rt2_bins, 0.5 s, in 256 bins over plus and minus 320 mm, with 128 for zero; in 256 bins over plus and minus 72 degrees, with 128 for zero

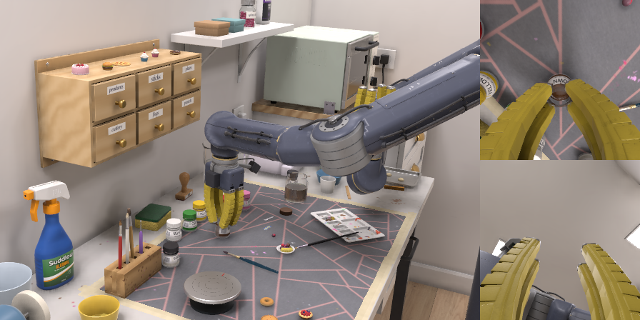R 375 110 370, 0 0 100, 44 90 0, 51. L 656 382 36, 0 0 -100, -94 33 0, 14. Camera 21 1597 664, 42 -85 -32, -89 -45 5

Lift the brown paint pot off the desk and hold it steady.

0 128 128 128 128 128 128 139 128 128 135 128 128 128 234
